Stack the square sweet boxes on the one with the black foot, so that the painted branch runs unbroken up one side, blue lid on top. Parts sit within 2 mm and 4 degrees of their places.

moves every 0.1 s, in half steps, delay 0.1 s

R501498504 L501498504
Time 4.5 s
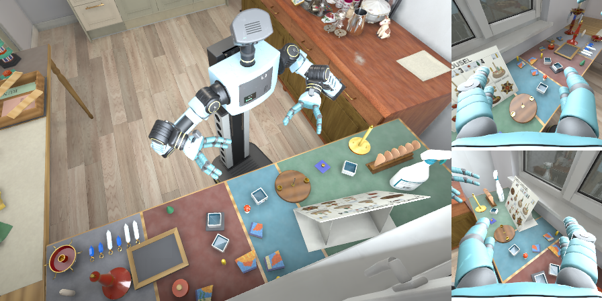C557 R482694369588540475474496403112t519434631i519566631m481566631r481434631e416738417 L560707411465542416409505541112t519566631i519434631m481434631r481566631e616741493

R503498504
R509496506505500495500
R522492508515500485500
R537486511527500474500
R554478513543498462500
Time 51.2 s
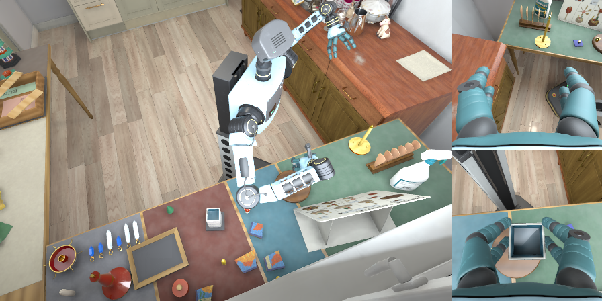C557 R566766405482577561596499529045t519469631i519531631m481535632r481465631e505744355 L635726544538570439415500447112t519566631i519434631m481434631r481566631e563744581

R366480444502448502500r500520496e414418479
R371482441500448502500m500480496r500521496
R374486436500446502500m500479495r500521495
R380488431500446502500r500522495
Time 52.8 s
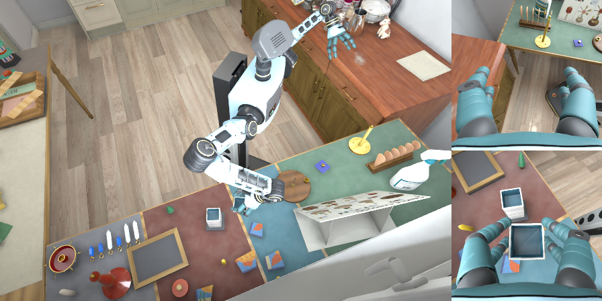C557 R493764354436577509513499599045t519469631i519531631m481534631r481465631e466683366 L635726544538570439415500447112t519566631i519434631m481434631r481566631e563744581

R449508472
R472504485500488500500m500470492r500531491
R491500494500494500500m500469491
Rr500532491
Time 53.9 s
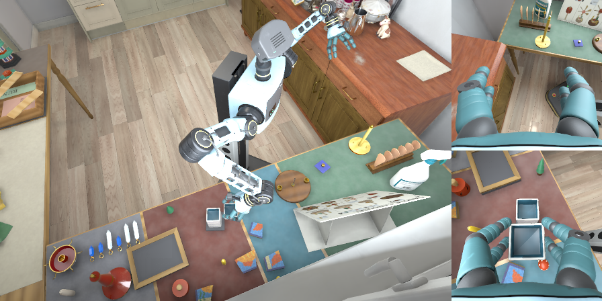C557 R484765349436577500499500600045t519469631i519531631m481534631r481466631e463677372 L635726544538570439415500447112t519566631i519434631m481434631r481566631e563744581

R500500500m500464489
Rm500464488r500537488
Rm500463488r500537487
Rr500538487
R492500500m500462487
R476500501498500498500r500539486
R451500502495500497500m500461487
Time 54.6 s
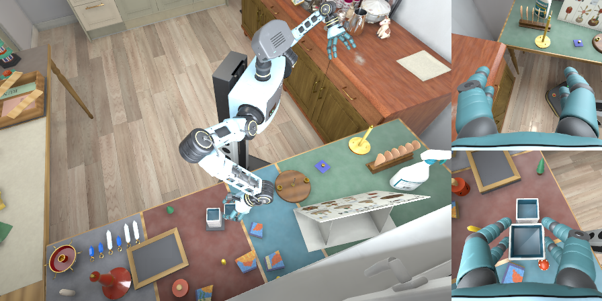C557 R484766349436577500499500600045t519469631i519531631m481534631r481466631e463677372 L635726544538570439415500447112t519566631i519434631m481434631r481566631e563744581

R426502505494500493500m500461486r500540485
R409504506494500493500m500460486
R406506507494500493500m500460485r500541485
R424508506495500495500
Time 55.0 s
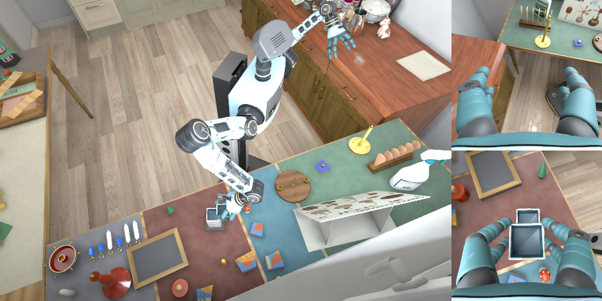C557 R474766349438578498499502600045t519469631i519531631m481534631r481466631e460672380 L635726544538570439415500447112t519566631i519434631m481434631r481566631e563744581

R449510502495500497500m500459485
R474512501r500542485
R490514500m500458485
R496514501r500542484
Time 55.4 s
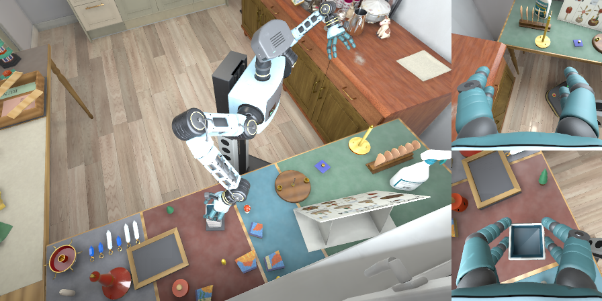C557 R464768350440580496499505600045t519469631i519531631m481534631r481466631e458668387 L635726544538570439415500447112t519566631i519434631m481434631r481566631e563744581

R500512500
R498510500
hold
R500508500505500503500
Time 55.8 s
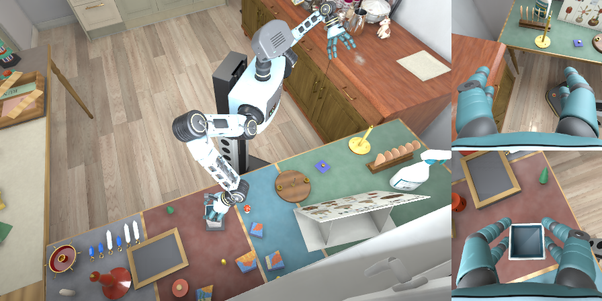C557 R463770350440580495499505600045t519469631i519531631m481534631r481466631e459669386 L635726544538570439415500447112t519566631i519434631m481434631r481566631e563744581

R502510498510500508500
R504512497510500510500
R503508495
hold
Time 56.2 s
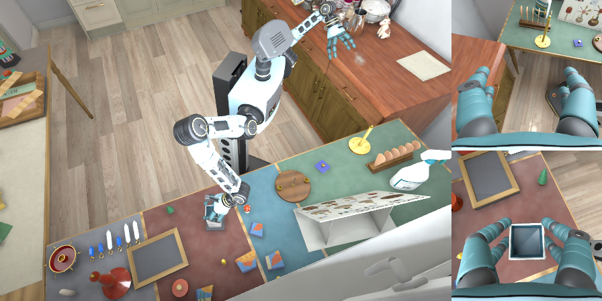C557 R463772350437578498499501600045t519469631i519531631m481534631r481466631e460671382 L635726544538570439415500447112t519566631i519434631m481434631r481566631e563744581

hold
hold
hold
hold
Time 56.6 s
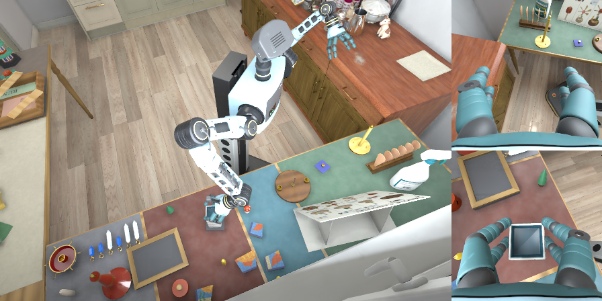C557 R464772350436577499499500600045t519469631i519531631m481534631r481466631e460672380 L635726544538570439415500447112t519566631i519434631m481434631r481566631e563744581

Rt500493500i500507500m500464488r500536488
Rt500481500i500519500m500475495r500525495
Rt500478500i500523500m500482499r500518499
Rm500486500r500514500
Rm500489500r500511500
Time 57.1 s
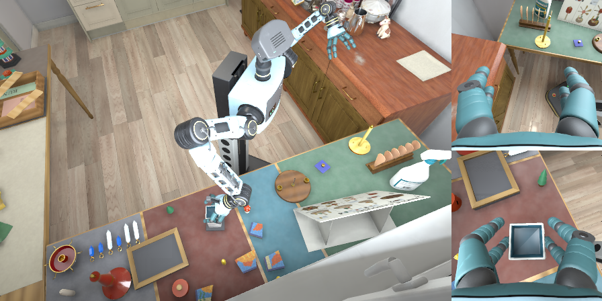C557 R464772350436577499499500600075t519453632i519544632m481535632r481465632e460672380 L635726544538570439415500447112t519566631i519434631m481434631r481566631e563744581

Rm500493500r500508500
Rm500496501r500504501
Rm500500501r500501501
Rm500503500r500497500
Rm500506500r500494500
Rm500509499r500491499
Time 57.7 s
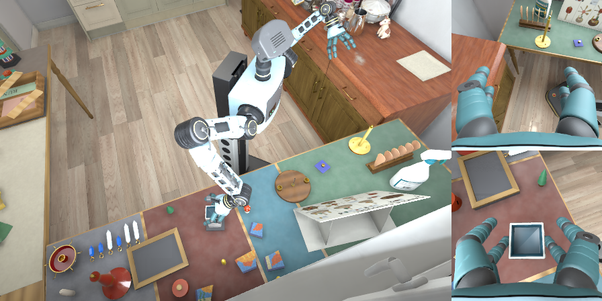C557 R464772350436577499499500600092t519446631i519554631m481537634r481463634e460671380 L635726544538570439415500447112t519566631i519434631m481434631r481566631e563744581

Rm500513498r500487498
Rm500513498r500487498
hold
Rm500506499r500494499
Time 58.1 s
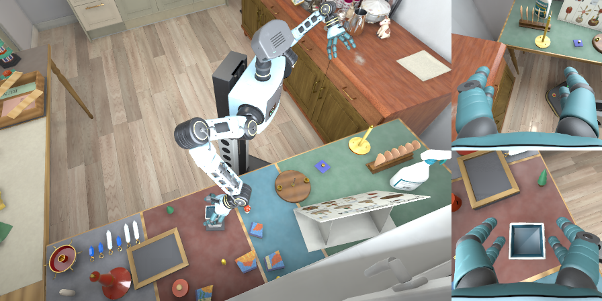C557 R464772350436577499499500600092t519446631i519554631m481548632r481452632e460672380 L635726544538570439415500447112t519566631i519434631m481434631r481566631e563744581

hold
hold
R500496500 L494512479500506500500t500488500i500512500m500512500r500488500
R502492500 L487528456500512500500
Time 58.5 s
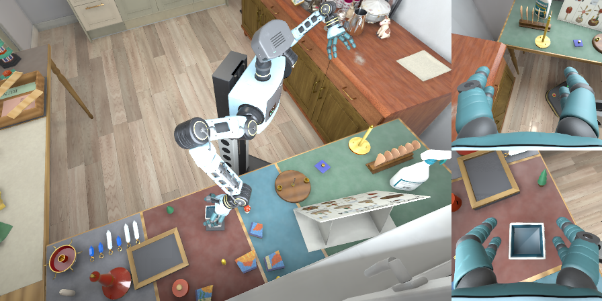C557 R464772350436577499499500600092t519446631i519554631m481554631r481446631e460672380 L635726544538570439415500447112t519566631i519434631m481434631r481566631e563744581

R504484499 L477554429500520500500t500489500i500511500m500511500r500489500
R504478499 L470576414498524498500t500489499i500510499m500510499r500490499
R505472497 L465594407496526499500t500489500i500511500m500511500r500489500
R505468495 L463604408496526499500t500489500i500511500m500511500r500489500
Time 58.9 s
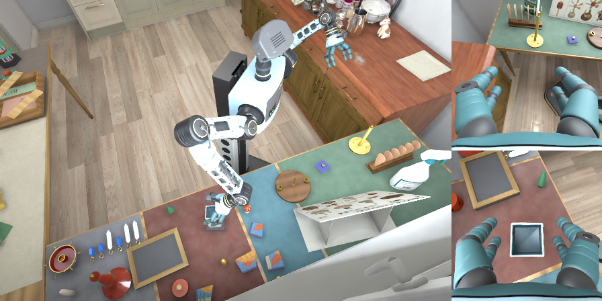C557 R464769350436577499499500600092t519446631i519554631m481554631r481446631e460671382 L631735533532569435410500456085t519550631i519449631m481449631r481551631e560747580

R505466493 L461608408496526499500t500488500i500512500m500512500r500488500e443536473
R506466491502502500500 L461608408496526499500t500488500i500511500m500511500r500489500
R505466487e488504513 L462606404496526499500t500488500i500511500m500511500r500489500
R505468483500504500500e484510510 L463600397496526499500t500495500i500512500m500512500r500488500
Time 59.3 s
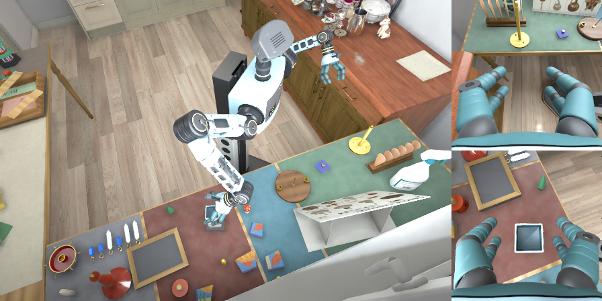C557 R465764348436577500500500600092t519446631i519554631m481554631r481446631e460669385 L625753517522568430405500470058t519535631i519461631m481461631r481539631e551754575

R502470479500504500500e483514506 L465592389498526500500t500495500i500505500m500505500r500495500
R501472475500506500500e486516501 L468584382498528500500t500497500i500505500m500505500r500495500
R501472475500506502500e491512498 L469574378500528500500t500495499i500506499m500506499r500494499
R501472475500506502500 L472566373500528500500t500487497i500520495m500520495r500480495
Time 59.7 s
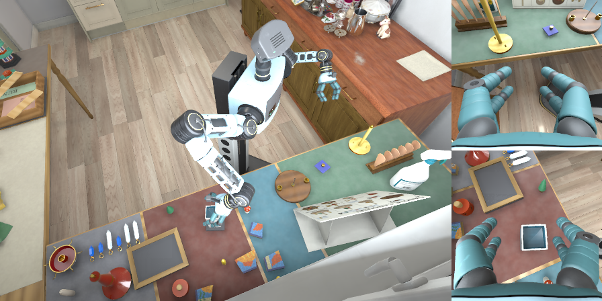C557 R466759345436577502502500600092t519446631i519554631m481554631r481446631e457670386 L619768499511567426401500484044t519529631i519469631m481469631r481531631e549756573

R501472475 L473558367500530500500t500495499i500507499m500507499r500493499
R501470475500506500500 L474550364500530500500t500503501i500497501m500497501r500503501
R501470477 L476542362502532500500i500491502m500491502r500509502e622518467
R502470479500506500500 L478534362502532500500e622530438
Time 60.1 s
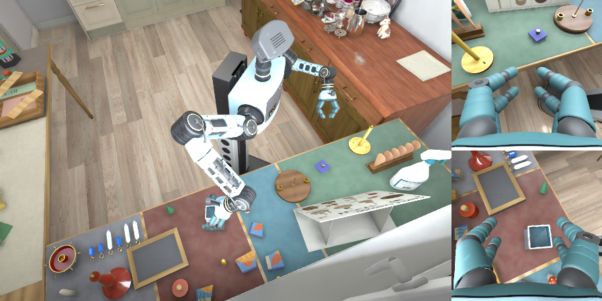C557 R466754341436577504505500600092t519446631i519554631m481554631r481446631e457671386 L615777476499567426400499501032t519525631i519477630m481477630r481523630e563757573

R502470479500506500500 L479524359504534499500e618542408
R502470479500506500500 L479514357504536499500e609548384
R502470479500506500500 L480504355505540497500e602544361
R502468479 L478498353505542497500e593534346
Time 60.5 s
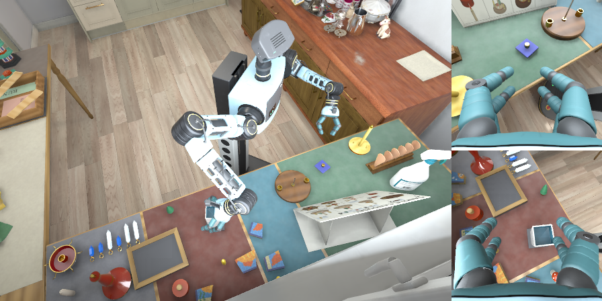C557 R466749337437577506509499600092t519446631i519554631m481554631r481446631e457671385 L611781453485568428402499520040t519528631i519472631m481472631r481528631e582763560

R502468479500504500500 L478500355505544497500e578522343
R502470481500504500500 L476508362504542497500e561510349
R501474485500504500500 L477518386504536497500e539502373
R500480490500504502500 L480522412502526498500
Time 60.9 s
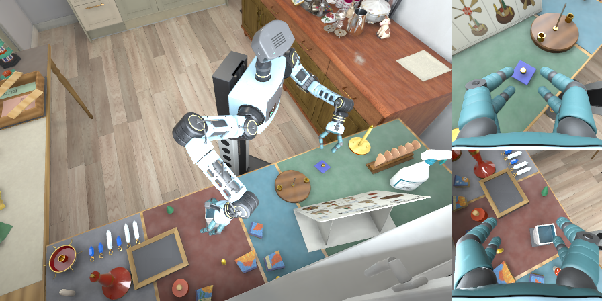C557 R467744333437577508511499599092t519446631i519554631m481554631r481446631e458671384 L608782430469570436410499543040t519528631i519472631m481472631r481528631e596768535

R499486496 L487518448500516498500
hold
hold
hold
